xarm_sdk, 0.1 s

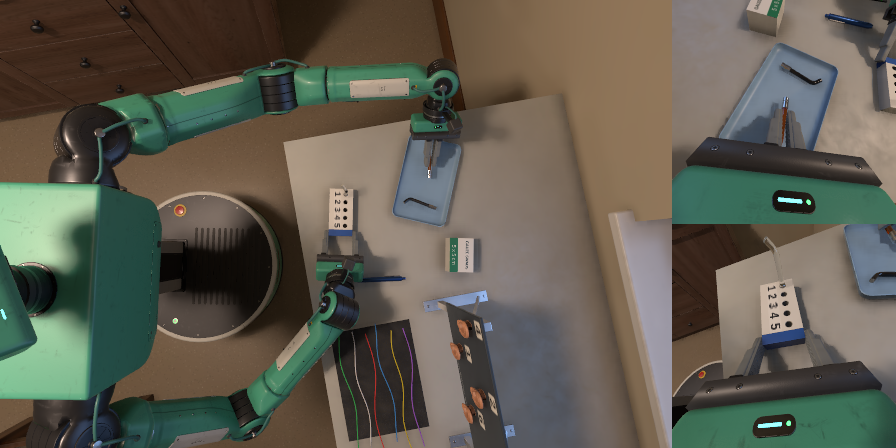R 519 103 19, 1 80 -59, 100 -2 -1, 60. L 741 298 43, 5 -70 -71, -100 -6 -1, 6. Camera 500 68 1060, 1 6 -100, 100 2 1
right.set_servo_cartesian([518.9, 103.5, 19.2, -179.3, -53.5, 88.4])
right.set_gripper_position(462)
left.set_servo_cartesian([741.1, 297.5, 42.6, -179.4, -44.7, -86.7])
left.set_gripper_position(49)

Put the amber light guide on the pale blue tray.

right.set_gripper_position(384)
left.set_servo_cartesian([740.2, 296.9, 39.2, -179.4, -44.7, -86.8])
left.set_gripper_position(1)
